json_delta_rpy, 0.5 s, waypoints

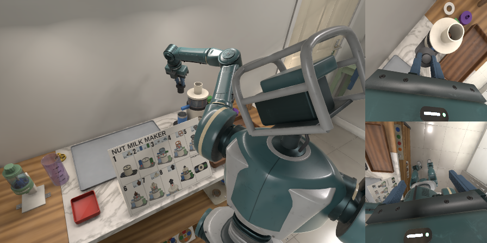R 333 -116 1419, 0 0 -100, 0 -100 0, 110. L 361 655 1165, 37 7 -93, 20 -98 1, 22. Base. Camera -435 -61 1734, 59 52 -62, 66 -75 0

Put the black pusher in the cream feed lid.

{"right": {"position": {"x": -0.1, "y": 0.0, "z": 0.0}}, "left": {"position": {"x": 71.0, "y": -63.2, "z": 77.1}, "rotation": {"roll": -0.1, "pitch": 0.0, "yaw": -0.1}, "grip": 0.15}, "base": {"forward": -0.1, "left": 0.0, "turn_left": 0.0}}
